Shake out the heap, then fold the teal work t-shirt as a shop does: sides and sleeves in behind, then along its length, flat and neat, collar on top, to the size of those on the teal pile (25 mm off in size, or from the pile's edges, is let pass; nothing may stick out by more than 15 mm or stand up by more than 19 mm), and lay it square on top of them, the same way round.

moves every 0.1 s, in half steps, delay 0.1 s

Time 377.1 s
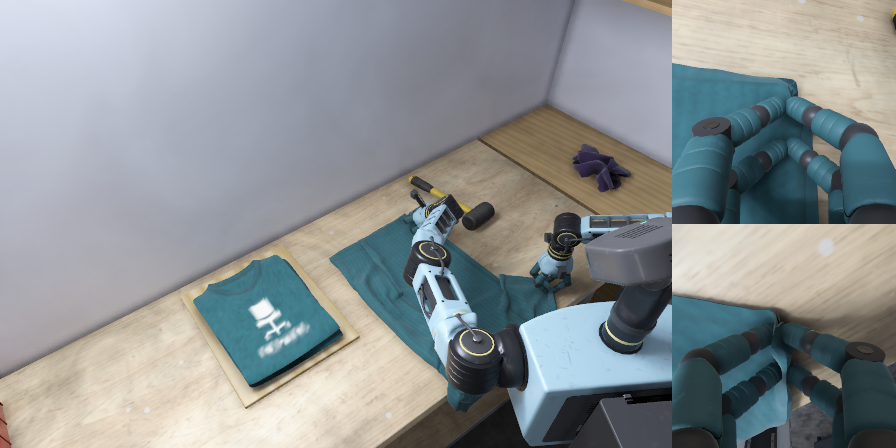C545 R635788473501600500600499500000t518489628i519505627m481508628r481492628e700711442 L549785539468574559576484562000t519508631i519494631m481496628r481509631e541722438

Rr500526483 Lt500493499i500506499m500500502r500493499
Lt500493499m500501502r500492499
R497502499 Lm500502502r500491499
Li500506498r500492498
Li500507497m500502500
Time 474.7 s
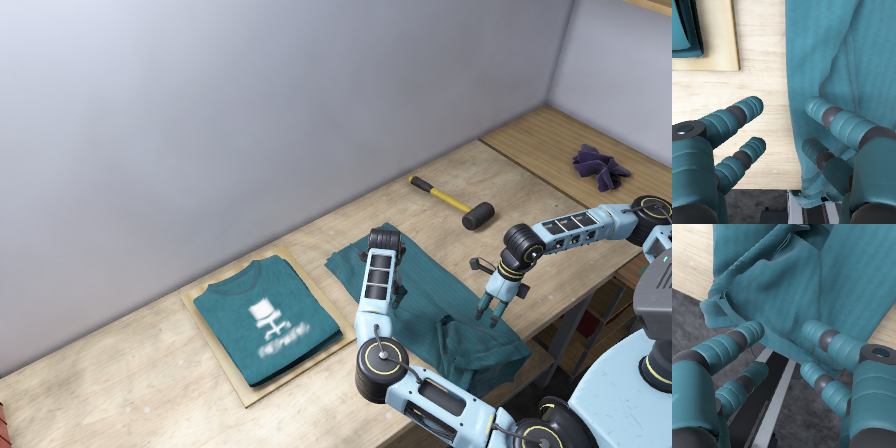C545 R580759430478596485555525580027t519478631i519522631m481521631r481479631e667710455 L518762442500600500583500556030t519523631i519477631m481477631r481523631e511707365

R523498527502508499500 L526498543500508500500 B494502515
R520498524502508499500 L525498539500508500500 B494502514
R519500522 L520498535 B495502512
R515500519499506498500 L518500529503504501500 B496501510
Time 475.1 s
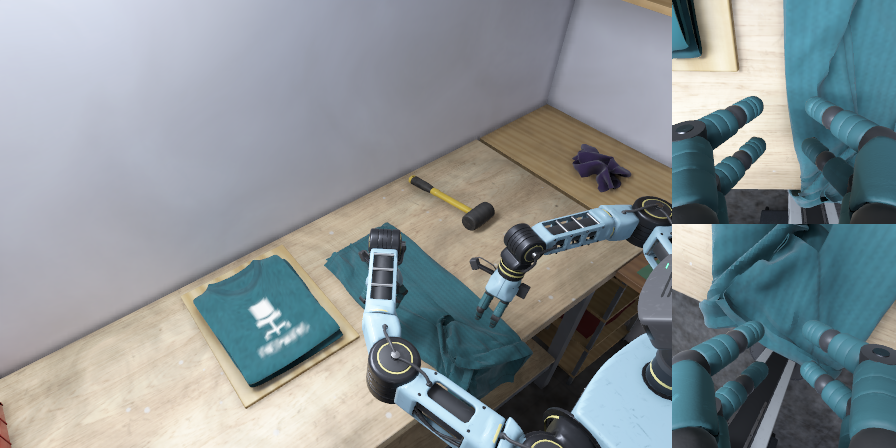C545 R581759430478596486555525580027t519478631i519522631m481521631r481479631e667710454 L518762442500600499583500556030t519523631i519477631m481477631r481523631e516707365

R514500516 L514498526503504501500 B497501508
R510500513500504500500 L512500521 B497501507
R509500509 L509498516500504500500 B498501505
R506498504 L508498507 B499500503
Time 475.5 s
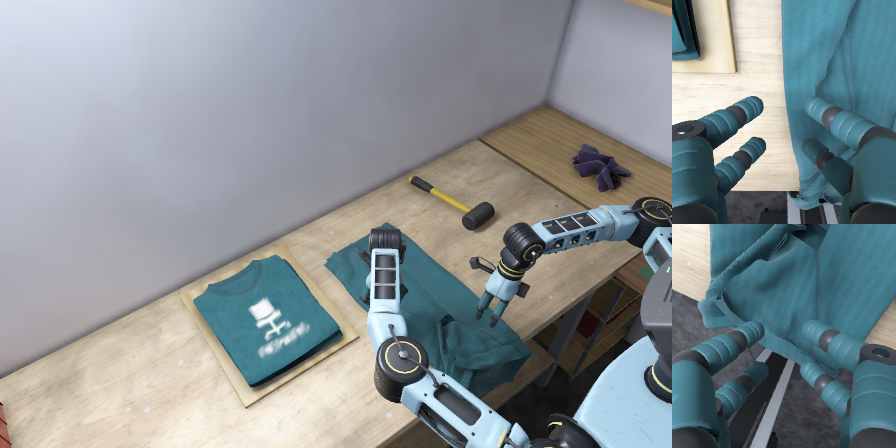C545 R581759430478596485555525579027t519478631i519522631m481521631r481479631e667710453 L518762443500600500583500556030t519523631i519477631m481477631r481523631e520707365

R505498502 L506498504
hold
hold
hold
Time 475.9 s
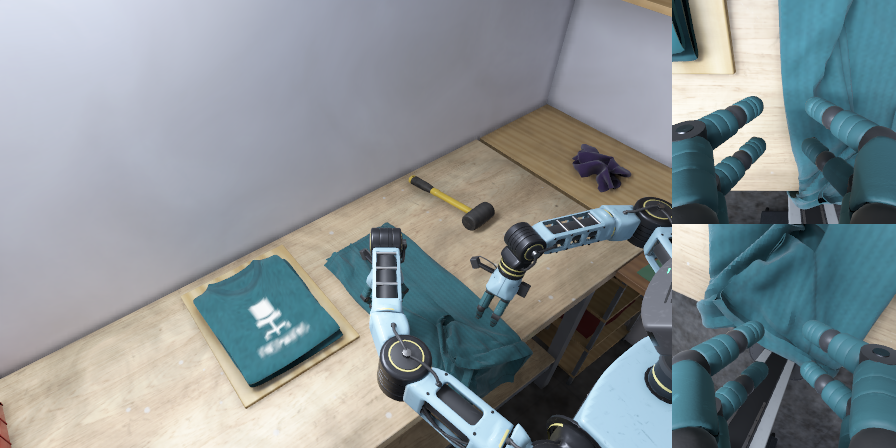C545 R581759431478596485555525580027t519478631i519522631m481521631r481479631e668710453 L519762443500600500583500556030t519523631i519477631m481477631r481523631e521707366

hold
R500500496500498500500
R499500494502496499500 L502498495
R497502493502492499500 L500500491500502500500
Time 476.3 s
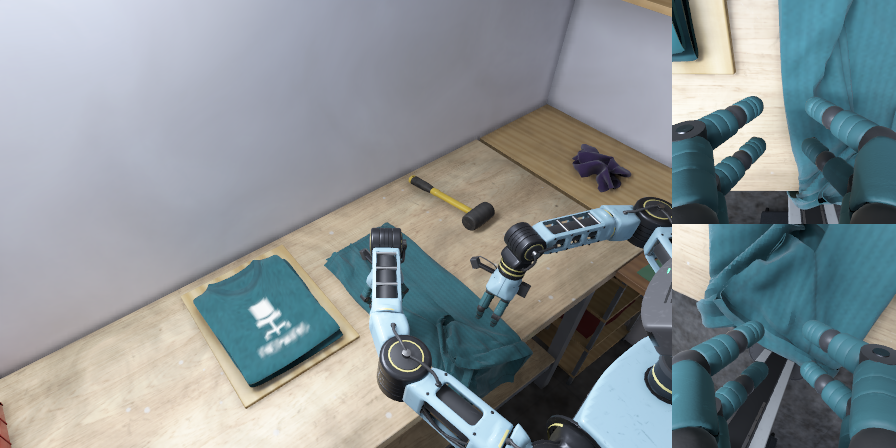C545 R581759431478596485555525580027t519478631i519522631m481521631r481479631e668710453 L519762443500600500583500556030t519523631i519477631m481477631r481523631e521707366

R492502488504488500500 L500500487
R490504483504484500500 L501498482500504500500
R488506479506480499500 L502498479500504500500
R486508478506476499500 L500498476500506500500
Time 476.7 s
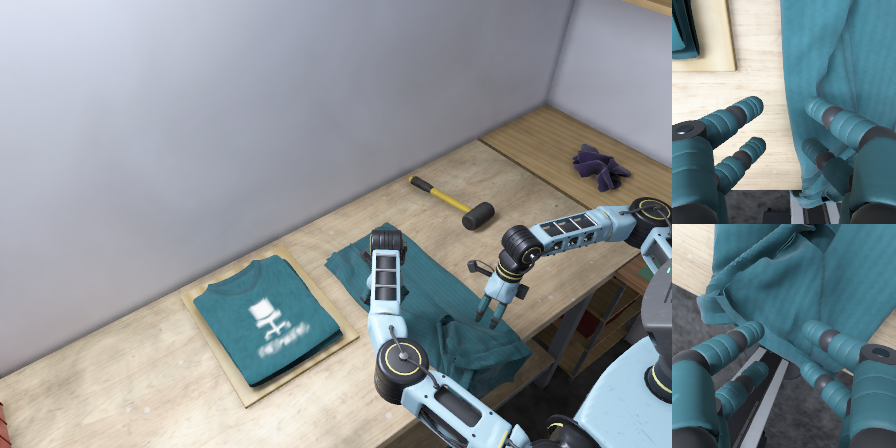C545 R580760429479597486549523584027t519478631i519522631m481521631r481479631e666710453 L519762441500600500584500555030t519523631i519477631m481477631r481523631e520707365

R485510476506472499500 L499498474500506500500
R485512476506472499500 L499498474500506500500
R484514474509472500500 L499496474500506500500
R484514474509472500500 L499496474500506500500
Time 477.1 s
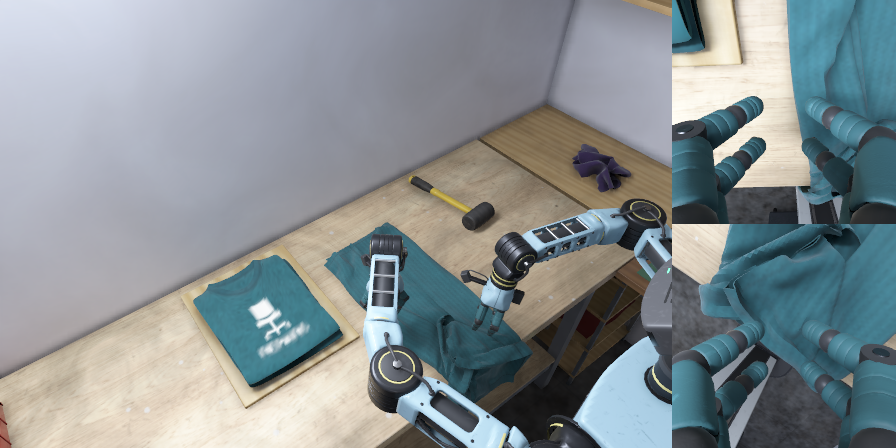C545 R577762425482598487536519591027t519478631i519522631m481521631r481479631e661710453 L518762438500600500586500552030t519523631i519477631m481477631r481523631e517707361

R485516476509472500500 L499496474500506500500
R487516475506472499500 L499496474500506500500
R487518475506472499500 L499496474500506500500
R487518475508472498500 L502496475499506498500
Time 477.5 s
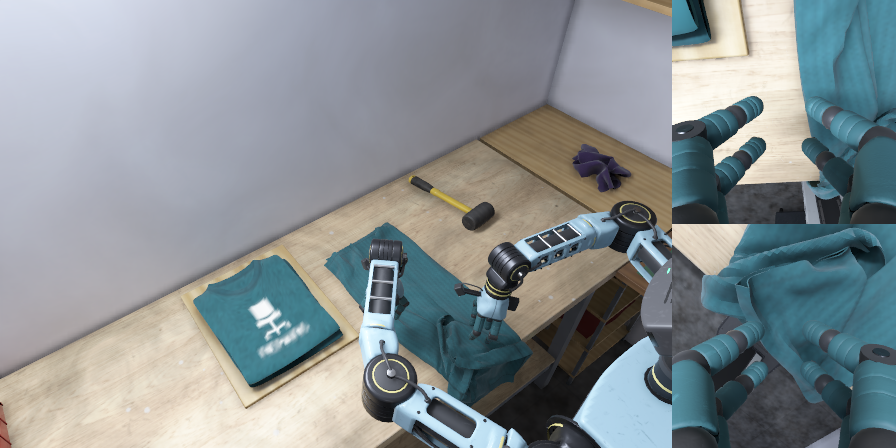C545 R574765422485598488520514597027t519478631i519522631m481521631r481479631e656711452 L518761434500600501587500549030t519523631i519477631m481477631r481523631e514707357

R485518476509472500500 L502496475499506498500
R486518478509472500500 L502496475500506500500
R487520477507472501500 L499496474500506500500
R487520477506472499500 L502496475500506500500
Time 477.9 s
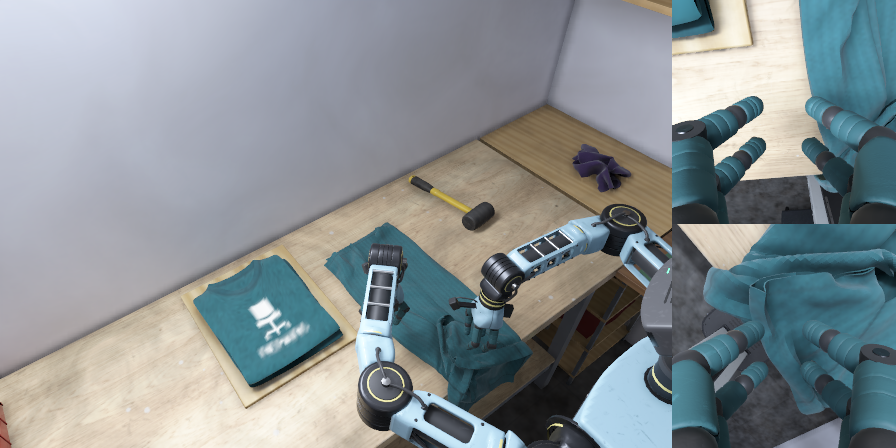C545 R571768418487599491504510599027t519478631i519522631m481521631r481479631e650712451 L517761430500600501589500545030t519523631i519477631m481477631r481523631e512707353

R487522475506474499500 L501496473500506500500
R485524476506476499500 L502496475500508500500
R486526474506480499500 L499494474498510501500
R486528474504480498500 L500492476498510501500
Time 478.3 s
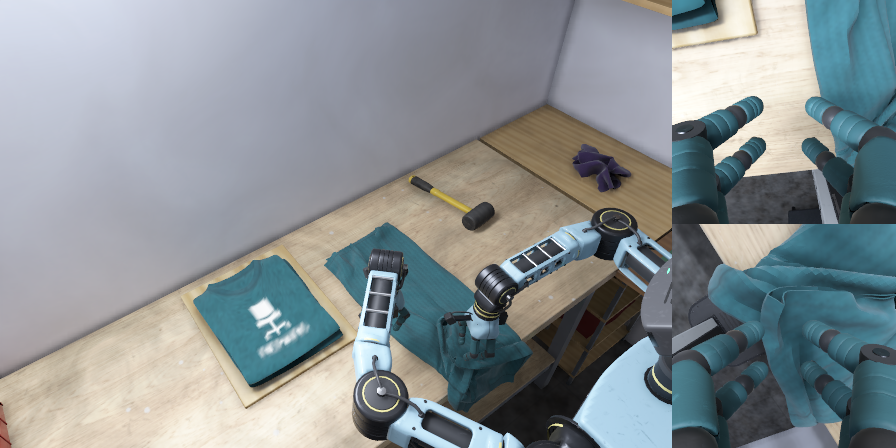C545 R569772414489599493489506599027t519478631i519522631m481521631r481479631e645713449 L517760426500600501591500542030t519523631i519477631m481477631r481523631e510707349

R487528475504482498500 L500492476500510500500
R490530483504484498500 L503494477500508500500
R494530487504486500500 L503496477499508498500
R499530494503490501500 L503498479499508498500
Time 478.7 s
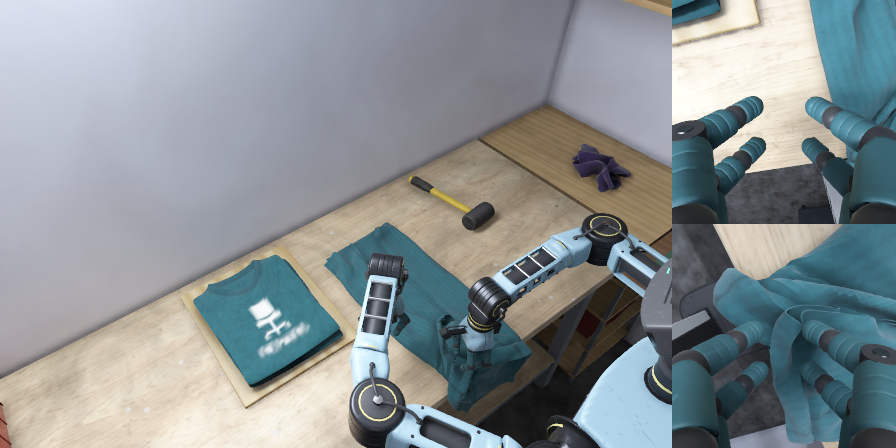C545 R566777411491599494479504598027t519478631i519522631m481521631r481479631e640715447 L517759422500600501593500537030t519523631i519477631m481477631r481523631e508706345

R503528497 L504498480
R504524498 L506498484500506500500
R502520499 L506498489
R502512499 L505498491
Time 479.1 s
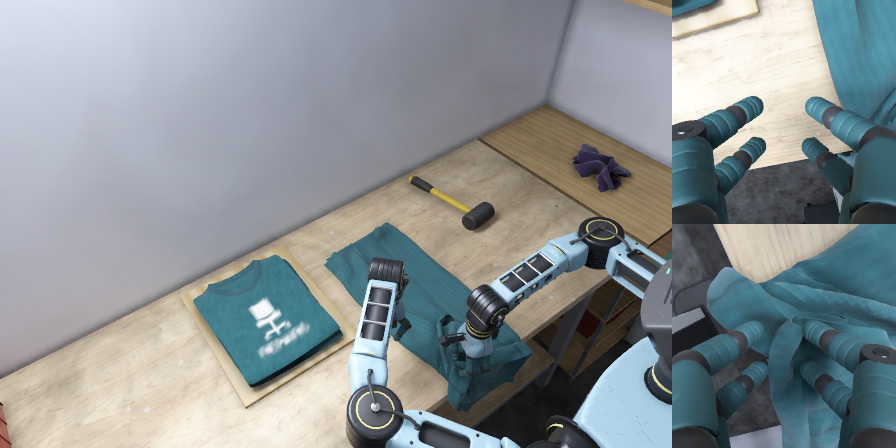C545 R566782410491599495476503597027t519478631i519522631m481521631r481479631e639717446 L517759419500600501594499533030t519523631i519477631m481477631r481523631e507706342

R503508501 L504498494498502501500
hold
hold
hold
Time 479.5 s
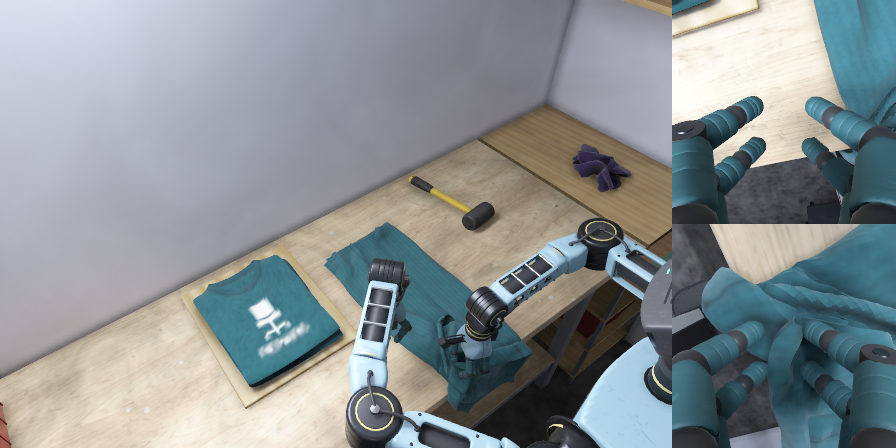C545 R566783410491599495476503597027t519478631i519522631m481521631r481479631e639718446 L517759418500600500595500532030t519523631i519477631m481477631r481523631e507706342

R504500498t500501500
R503500497i500499500m500499500r500501500
R505500496t500506498i500490497m500490497r500510497
R506500493t500513496i500480493m500480493r500520493
R507500492t500520492i500470486m500470486r500530486
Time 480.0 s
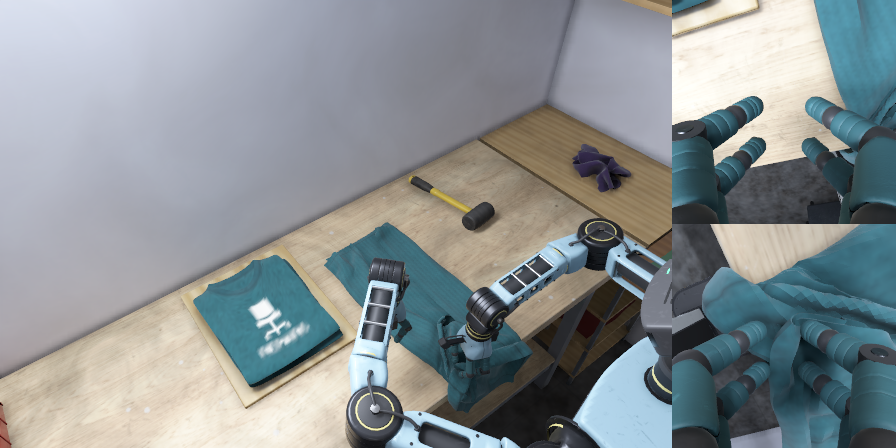C545 R566783410491599495476503597020t519481630i519517630m481517630r481483630e639718446 L517759418500600500595500532030t519523631i519477631m481477631r481523631e507706342

R507500492t500520490i500470483m500471483r500529483
R507500492t500516493i500478487m500476486r500524486
R507500492
Ri500478487m500476486
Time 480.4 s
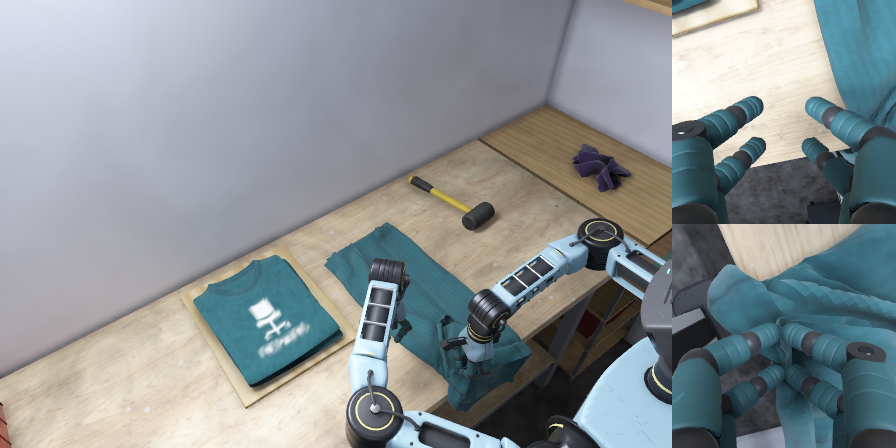C545 R567783409491599495476503597000t518490627i519506626m481507627r481493627e639718446 L517759418500600500595500532030t519523631i519477631m481477631r481523631e507706342

R505500496497500499500t500516492i500476486m500475485r500525485
R505498496t500517492i500476485m500474484r500526484
Ri500476485
R504498498500500500500t500517491
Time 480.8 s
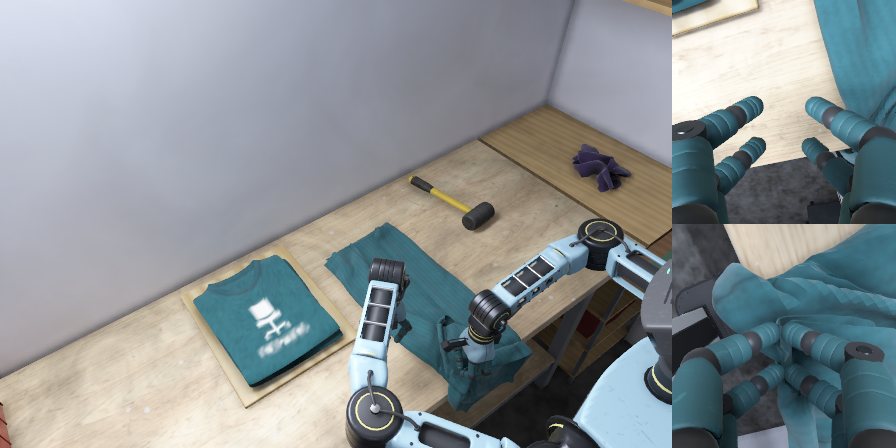C545 R568784408491599494476504597000t518491628i519506627m481507628r481493628e640718446 L517759418500600500595500532030t519523631i519477631m481477631r481523631e507706342

Rt500518491i500475484m500473483r500527483
R504500498
hold
Rr500527482
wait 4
R503494501
R503488503
R507476506
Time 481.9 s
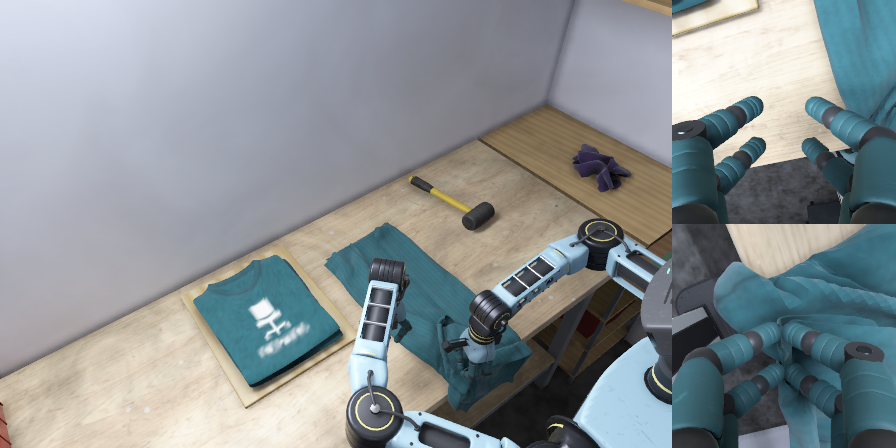C545 R568783408492599494476504597000t518491629i519506627m481507628r481493628e640718446 L517759418500600500595500532030t519523631i519477631m481477631r481523631e507706342

R508468507
R509464509501502502500
R511464510501506502500
R512468512500510500500
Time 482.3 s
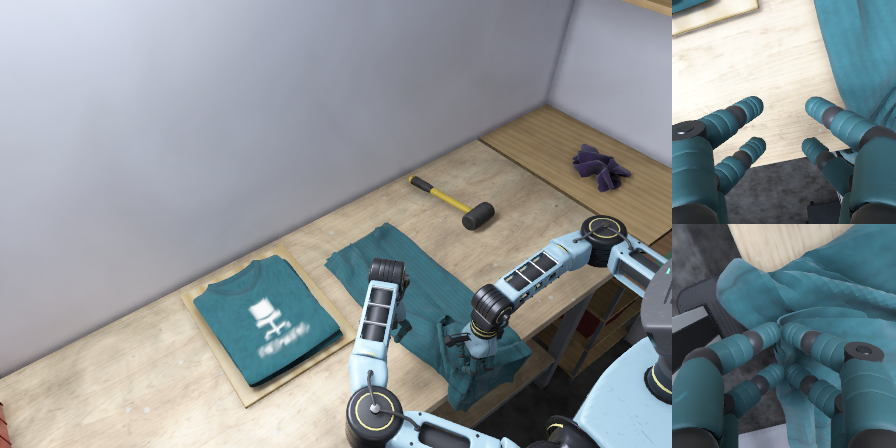C545 R568779409491599494476504597000t518491629i519506627m481507628r481493628e641716447 L517759418500600500595500532030t519523631i519477631m481477631r481523631e507706342

R512468512498512501500
R512470512498514501500
R512472512496514502500
R514474511496514500500
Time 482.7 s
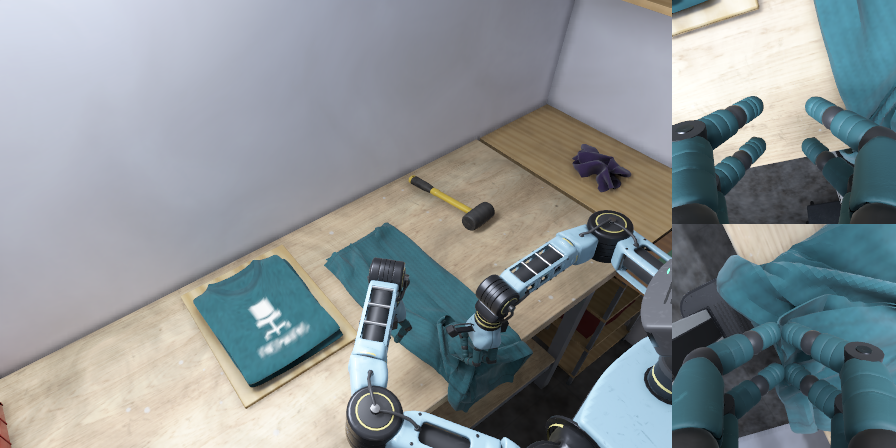C545 R570774411490599494482504598000t518491629i519506627m481507628r481493628e644714448 L517759418500600500595500532030t519523631i519477631m481477631r481523631e507706342

R514476511496514500500
R515478513497514499500
R515482513498514501500
R512486512498512501500
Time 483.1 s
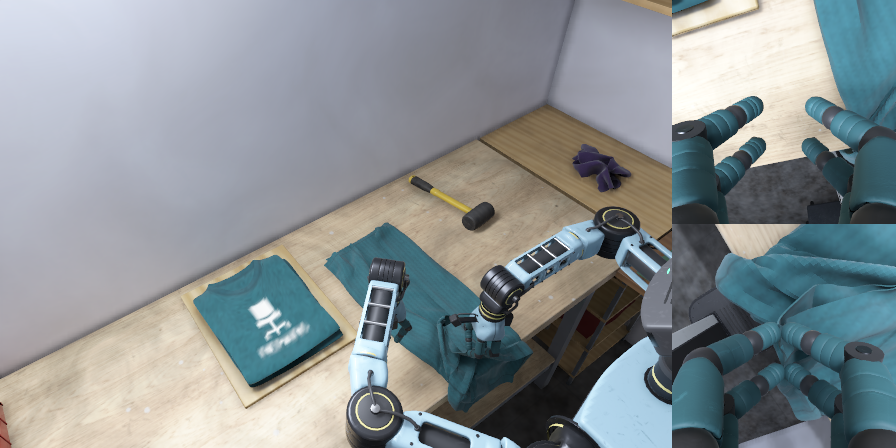C545 R572770413489599493491506599000t518491629i519506627m481507628r481493628e647712450 L517759418500600500595500532030t519523631i519477631m481477631r481523631e507706342

R509490509i500474484
R506494504500504500500t500518490m500472482
Ri500474483
Rr500528482
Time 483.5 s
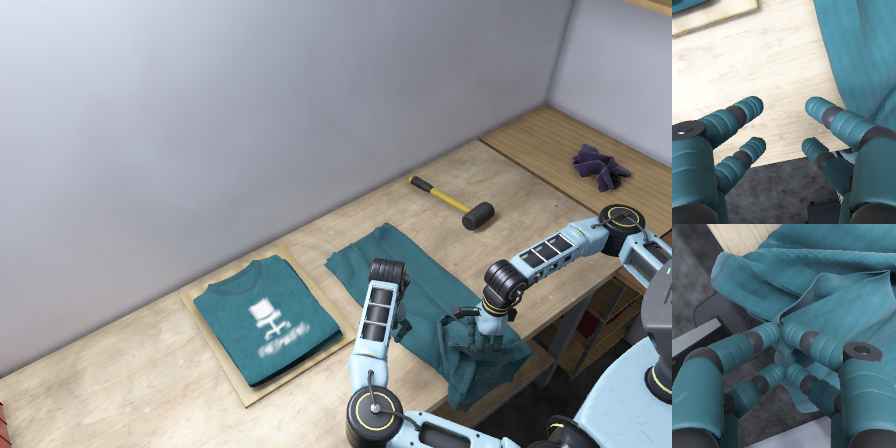C545 R573768415488599492496507600000t518491629i519505628m481507628r481493628e649712450 L517759418500600500595500532030t519523631i519477631m481477631r481523631e507706342

hold
hold
Rr500528481
hold
hold
hold
hold
hold
hold
hold
hold
hold
Rr500526482
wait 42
R503496501500502500500
R505492502498504501500 L503500497500502500500
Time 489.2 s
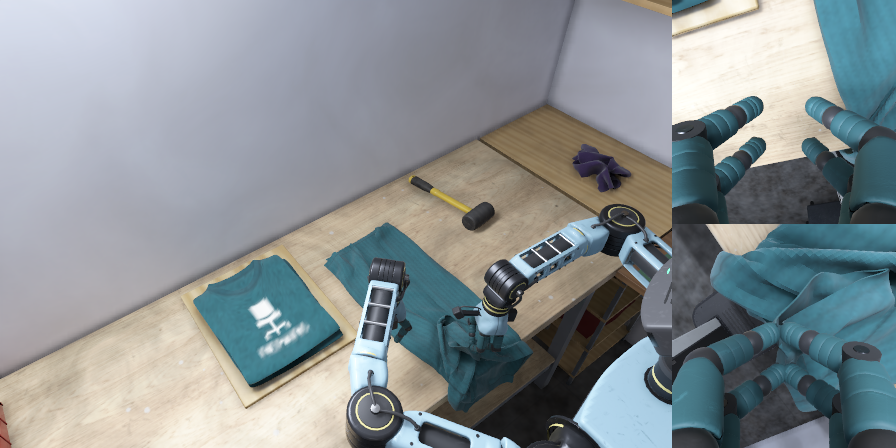C545 R574768415489599493496507600000t518491629i519505628m481505628r481495628e649712450 L517759418500600500595500532030t519523631i519477631m481477631r481523631e507706342

R507486506498508501500
R510480508498512501500 L505498497500504500500
R515472513497518499500 L508498498500506500500
R519466518496522500500 L512498497500510500500
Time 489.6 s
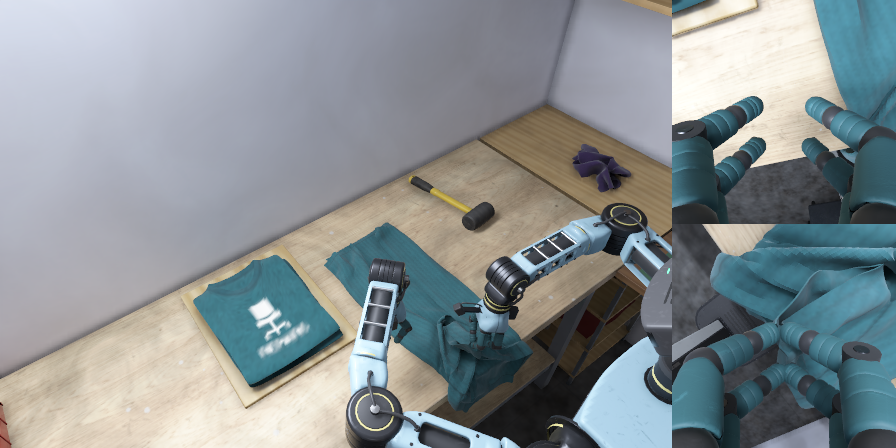C545 R574766416488599492500508600000t518491629i519505628m481505628r481495628e651711451 L517759418500600500595500531030t519523631i519477631m481477631r481523631e506706342

R523462522496526500500 L516498497500510500500
R527460525496528500500 L519498498500512500500
R530460528495530498500 L522498501500510500500
R531462530495530498500 L525500502500512500500
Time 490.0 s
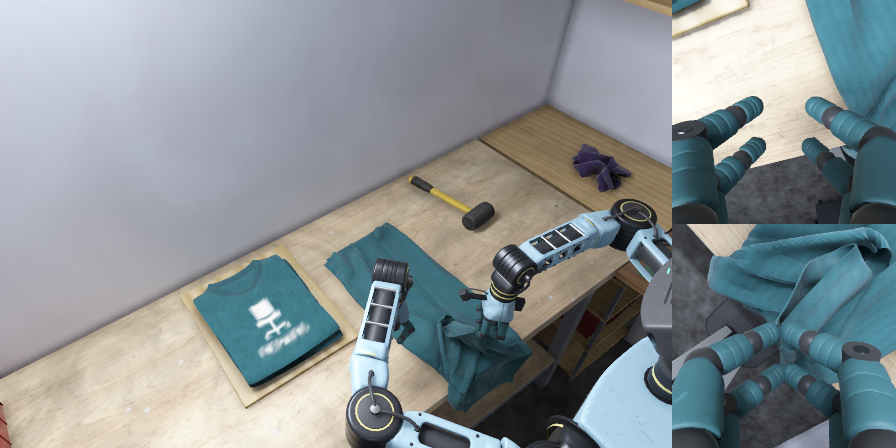C545 R577760419487599492514510599000t518491629i519505628m481505628r481495628e656709452 L519759417500600500597500526030t519523631i519477631m481477631r481523631e507706342

R534466531495530498500 L528500503502512499500
R534468531495528498500e539484504 L529500502502512499500
R535472532495530498500e541484503 L531498501502512499500
R537476533495530498500t501519489 L531498501502514499500
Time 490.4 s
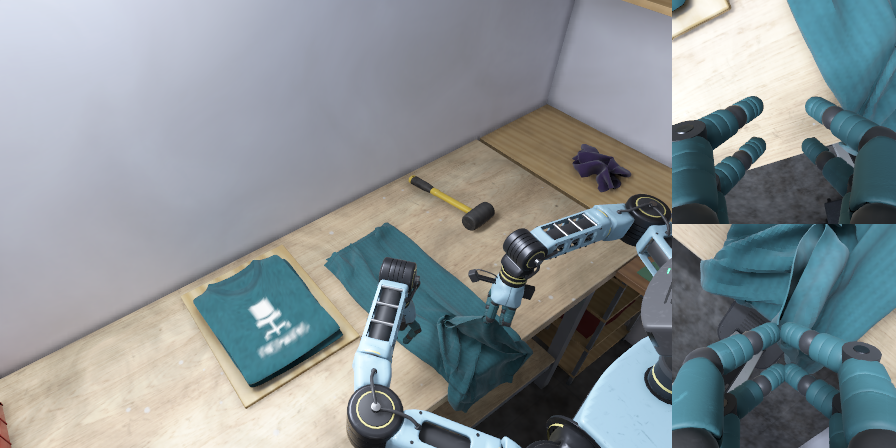C545 R583754425486599491531513594000t518491629i519505628m481505628r481495628e663707453 L523759418500600500598500519030t519523631i519477631m481477631r481523631e507707343

R541478536495532498500 L535500504503516497500
R544480539495534498500 L540502506506518495500
R549482544493534499500 L547504507507520492500
R549484546493534499500 L553504509507522492500
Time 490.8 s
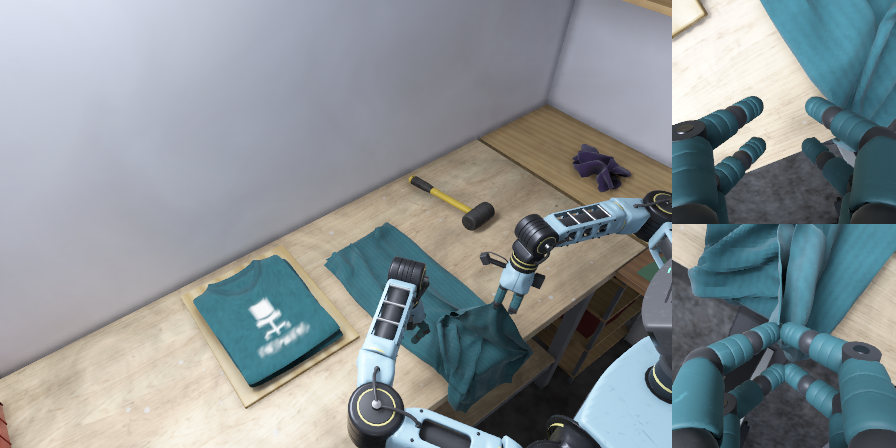C545 R589750431485598490547516587000t518491629i519505628m481505628r481495628e671705453 L529759419502600502599498510030t519523631i519477631m481477631r481523631e507707344

R552484547493534499500 L558504511507522492500
R552486547494534496500 L559506513507522492500
R552488547494534496500 L559508515507522492500
R550492543494534496500t500519490 L561508514507522492500
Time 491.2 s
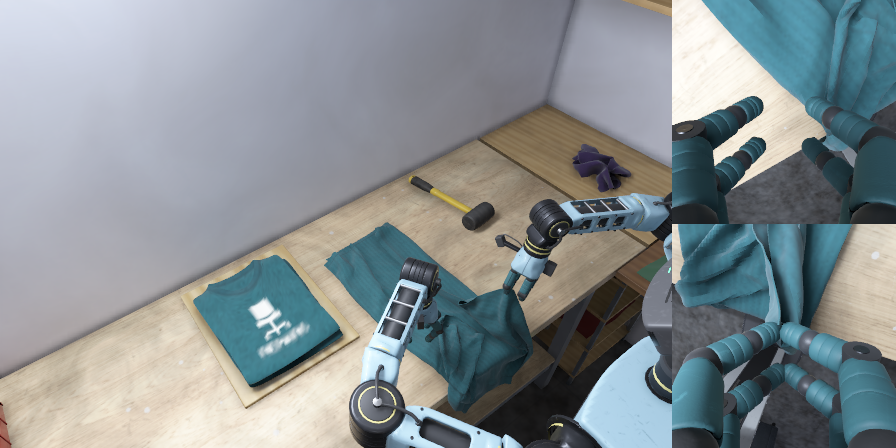C545 R597748438483598489564520575000t519491629i519505628m481505628r481495628e682705452 L538760421506600505600494498030t519523631i519477631m481477631r481523631e508708346

R549496539493534499500 L561508514507522492500
R548498537493532499500 L559510515509520491500
R544502535493530499500 L560512516509520491500
R542506534493526499500 L560514516509518491500
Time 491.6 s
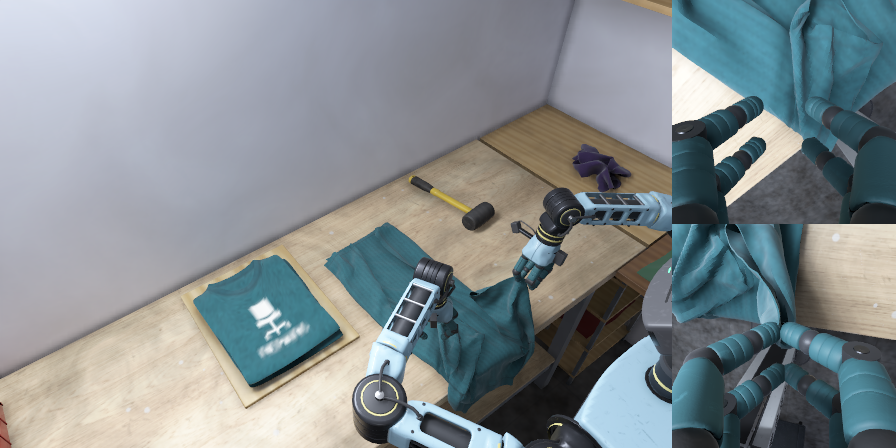C545 R605747446482598488577522560000t518491629i519505628m481505628r481495628e691706450 L548762423512599508598490485030t519523631i519477631m481477631r481523631e509710349

R538512529493524499500 L560516516509518491500
R534514526494524501500 L556516516508516494500
R530514522494522501500 L549516515508514494500
R525510515496518500500 L541514512506510495500e512504521
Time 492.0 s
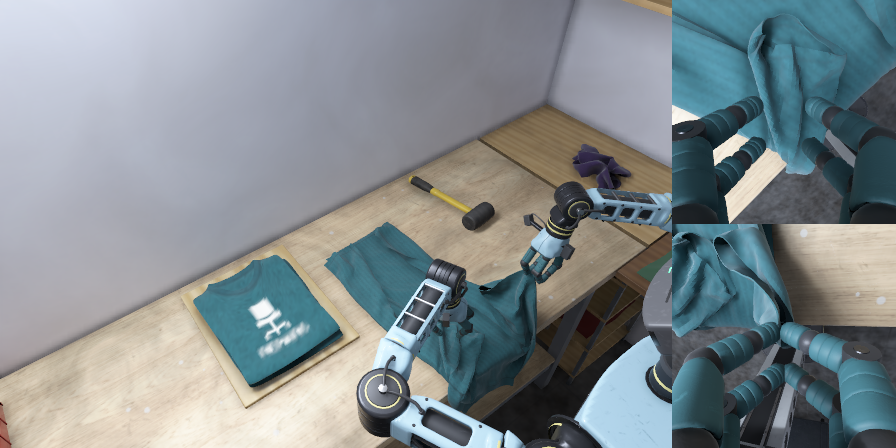C545 R612749451480597486585524547000t518491629i519505628m481505628r481495628e698708447 L558765426517598512596486474030t519523631i519477631m481477631r481523631e511712353

R518508510497512499500 L530510508505508496500
R511504506 L520504504
R505502502500504500500
L504500498502502499500
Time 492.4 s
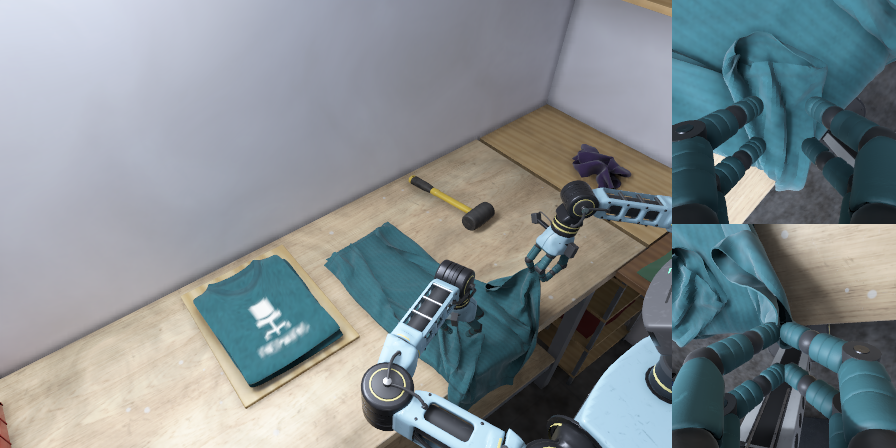C545 R615750454479597486589525539000t518491629i519505628m481505628r481495628e701709446 L564767429520597513594485468030t519523631i519477631m481477631r481523631e513713356

hold
hold
hold
hold
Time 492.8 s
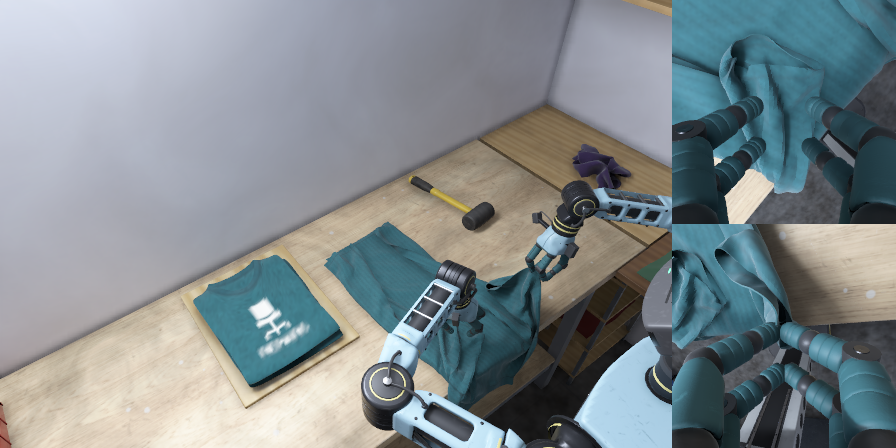C545 R616751454478597486589526538000t518491629i519505628m481505628r481495628e702709446 L565767429520597514593485468030t519523631i519477631m481477631r481523631e513713356

hold
R497498495 L496500495
hold
hold
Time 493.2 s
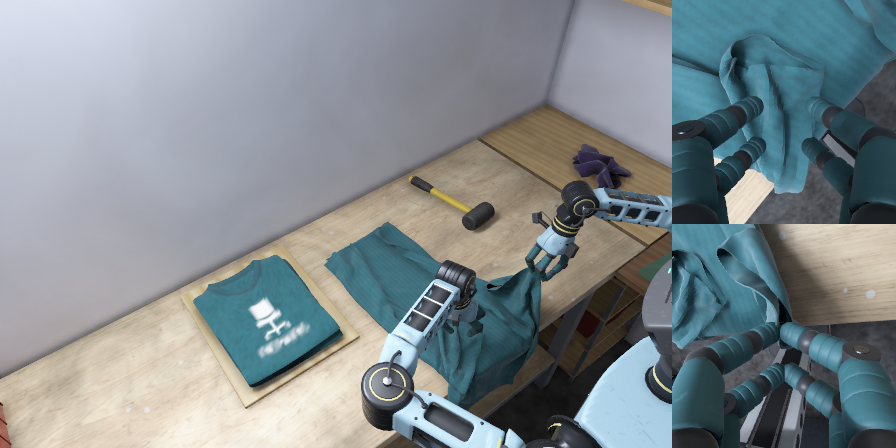C545 R616751454478597486589526538000t518491629i519505628m481505628r481495628e701709446 L565767429520597514593485468030t519523631i519477631m481477631r481523631e513713356

R498498496
hold
hold
L504500498
L508502498499500503500m500499500
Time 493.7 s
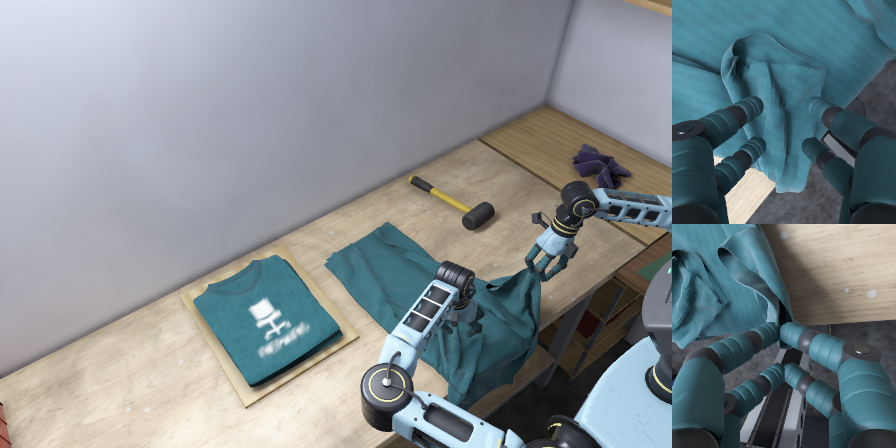C545 R615750454478597486589526538000t518491629i519505628m481505628r481495628e701709446 L564767428520597514593485468030t519523631i519477631m481477631r481523631e513713355

L514508498498502505500
L522512499499504507500
L526516499498506510500
L530518497498506510500i500499500r500501500
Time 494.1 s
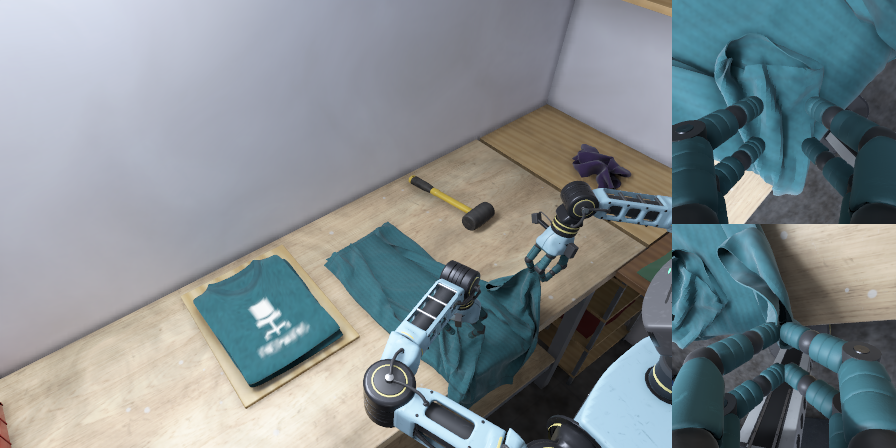C545 R615750454478597486589526538000t518491629i519505628m481505628r481495628e701709446 L567768429518598513593487466030t519523631i519477631m481477631r481523631e514713357

L528522498496506511500
L528524498496506511500
L526526499496508511500
L524526500498508510500t500501500
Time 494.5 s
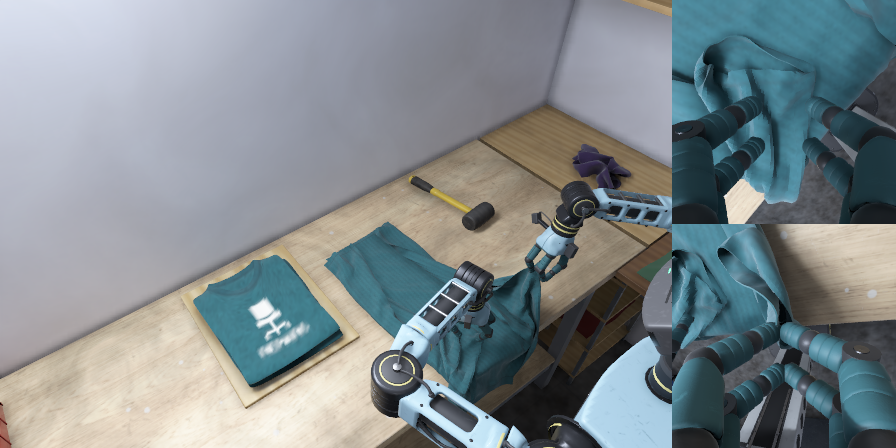C545 R615750454478597486589526538000t518491629i519505628m481505628r481495628e701709446 L571772429512599510593492463031t519523631i519476631m481476631r481524631e517713362

L522526499498508510500
L519528498496506511500
L517528499498506510500
L514530498498504510500
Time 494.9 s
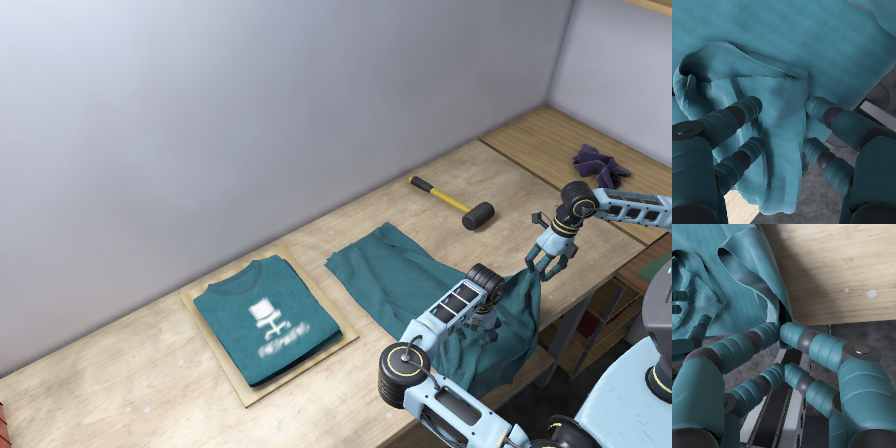C545 R615750454478597486589526538000t518491629i519505628m481505628r481495628e701709446 L575777429506600507591497459032t519524631i519476631m481476631r481524631e521714366

L513532499
L510532498
L508532498
L505532497
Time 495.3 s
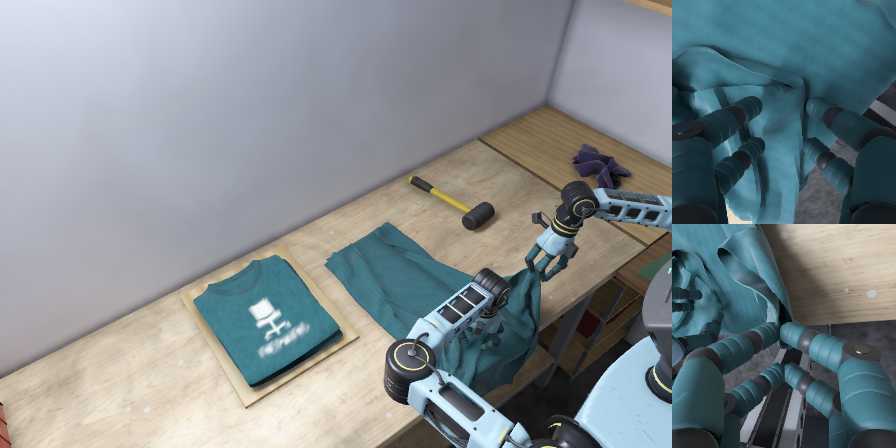C545 R615750454478597486589526538000t518491629i519505628m481505628r481495628e701709446 L577782429503600506591500458032t519524631i519476631m481476631r481524631e524716369

L504526498
L503518497
hold
hold
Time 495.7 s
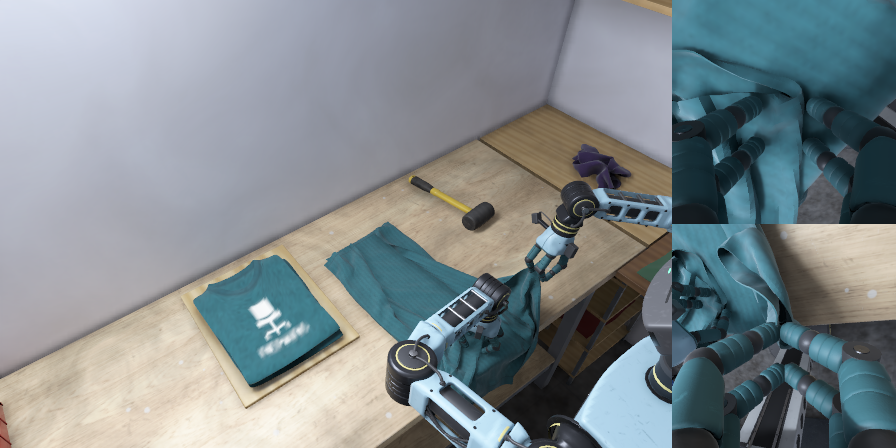C545 R615750454478597486589526538000t518491629i519505628m481505628r481495628e701709446 L577787429503600506591500458032t519524631i519476631m481476631r481524631e525718370

hold
Lt500499500
hold
L501500497i500502500m500501500r500499500
L503500497500502500500t500494499i500509498m500509498r500491498
L505500496t500489496i500518494m500518494r500483494
L505500496t500481493i500528488m500529488r500472488
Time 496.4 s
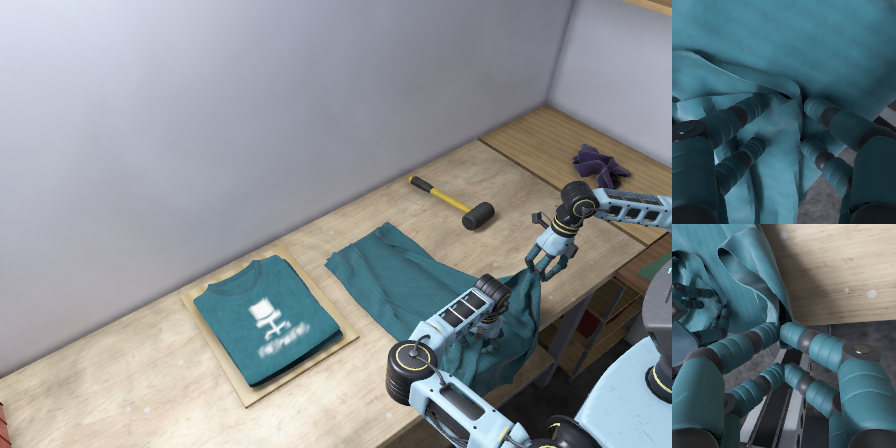C545 R615750454478597486589526538000t518491629i519505628m481505628r481495628e701709446 L578787429503600507591500458024t519521631i519480631m481479631r481520630e525718370

L505500496t500479490i500531483m500531483r500470484
L505500496t500484493i500523487m500523487r500478488
L505500496i500520489r500478489
L505500496t500485493i500521488m500524487r500477487
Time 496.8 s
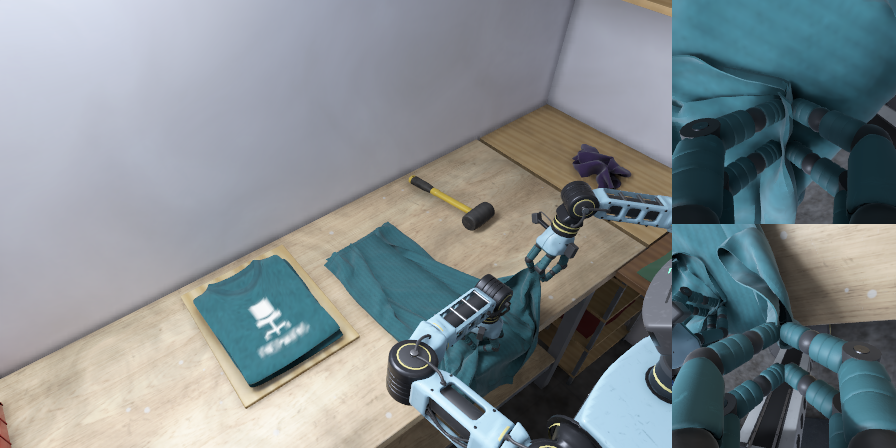C545 R615750454478597486589526538000t518491629i519505628m481505628r481495628e701709446 L579787429503600506590500457000t519511627i519494626m481492627r481508626e525718370

L505500496t500484493m500524486r500476487
Li500522487m500525485r500476486
L502500495t500483492
Li500523486m500526484r500475485
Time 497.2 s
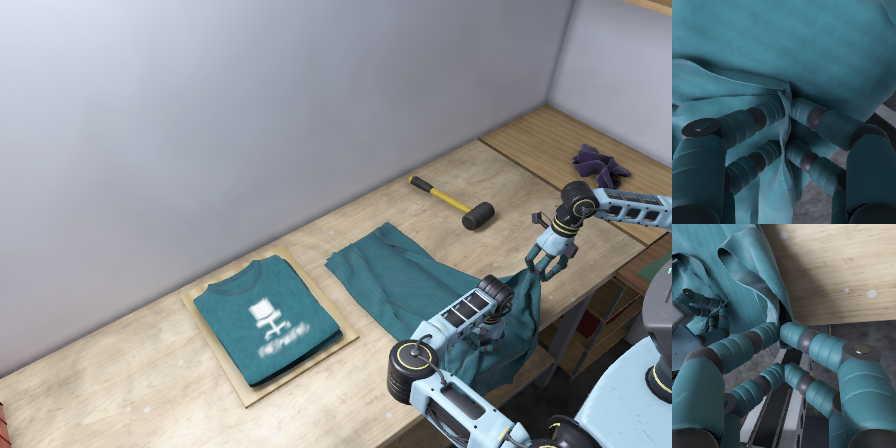C545 R615750454478597486589526538000t518491629i519505628m481505628r481495628e701709446 L579787428503600506590500457000t519510628i519494627m481491628r481508627e526718370

hold
L501500497
hold
Lt500483491r500475484
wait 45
L501498497
L501496497
L500494496
